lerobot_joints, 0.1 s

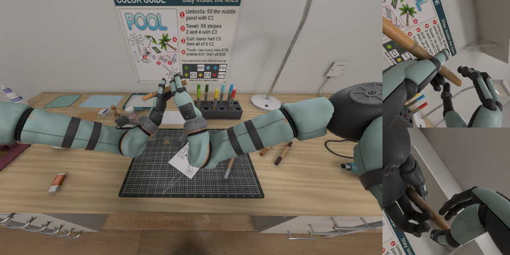R joints 121 39 -109 108 1 -121 139, 626 29 265, 98 7 16, -17 37 91, 26, tips 13 21 104, 20 59 105, 5 60 105. L joints 122 59 -121 110 -41 -79 -72, 606 31 243, 0 -90 44, -99 -6 -11, 0, tips 54 -80 67, 19 -58 83, 4 -59 87. Torso joints 89. Base. Head 0 23. Camera 276 1 431, 72 0 -69, 0 -100 0
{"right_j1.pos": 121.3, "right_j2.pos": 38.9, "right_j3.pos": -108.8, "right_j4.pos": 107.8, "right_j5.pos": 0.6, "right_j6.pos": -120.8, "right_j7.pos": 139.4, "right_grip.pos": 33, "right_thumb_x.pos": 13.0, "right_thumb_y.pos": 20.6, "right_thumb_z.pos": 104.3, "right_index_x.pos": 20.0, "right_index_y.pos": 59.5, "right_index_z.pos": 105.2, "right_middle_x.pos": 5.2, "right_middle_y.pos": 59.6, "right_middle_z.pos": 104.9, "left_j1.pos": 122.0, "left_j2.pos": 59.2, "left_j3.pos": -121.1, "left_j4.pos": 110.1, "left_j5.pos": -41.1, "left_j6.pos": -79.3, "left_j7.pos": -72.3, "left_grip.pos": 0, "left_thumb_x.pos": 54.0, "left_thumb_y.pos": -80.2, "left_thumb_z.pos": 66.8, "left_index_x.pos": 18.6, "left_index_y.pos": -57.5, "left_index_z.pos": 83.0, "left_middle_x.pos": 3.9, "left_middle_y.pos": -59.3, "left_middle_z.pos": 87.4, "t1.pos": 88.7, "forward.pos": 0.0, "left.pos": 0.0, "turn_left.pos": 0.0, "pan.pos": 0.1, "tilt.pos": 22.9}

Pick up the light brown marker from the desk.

{"right_j1.pos": 121.3, "right_j2.pos": 38.9, "right_j3.pos": -108.8, "right_j4.pos": 107.8, "right_j5.pos": 0.6, "right_j6.pos": -120.8, "right_j7.pos": 139.4, "right_grip.pos": 24, "right_thumb_x.pos": 12.9, "right_thumb_y.pos": 24.3, "right_thumb_z.pos": 103.8, "right_index_x.pos": 20.0, "right_index_y.pos": 54.5, "right_index_z.pos": 105.2, "right_middle_x.pos": 5.2, "right_middle_y.pos": 55.6, "right_middle_z.pos": 104.9, "left_j1.pos": 122.0, "left_j2.pos": 59.2, "left_j3.pos": -121.1, "left_j4.pos": 110.1, "left_j5.pos": -41.1, "left_j6.pos": -79.3, "left_j7.pos": -72.4, "left_grip.pos": 0, "left_thumb_x.pos": 54.2, "left_thumb_y.pos": -80.1, "left_thumb_z.pos": 66.7, "left_index_x.pos": 18.6, "left_index_y.pos": -57.6, "left_index_z.pos": 83.0, "left_middle_x.pos": 3.8, "left_middle_y.pos": -59.4, "left_middle_z.pos": 87.5, "t1.pos": 88.7, "forward.pos": -0.1, "left.pos": 0.0, "turn_left.pos": 0.0, "pan.pos": 0.1, "tilt.pos": 22.9}
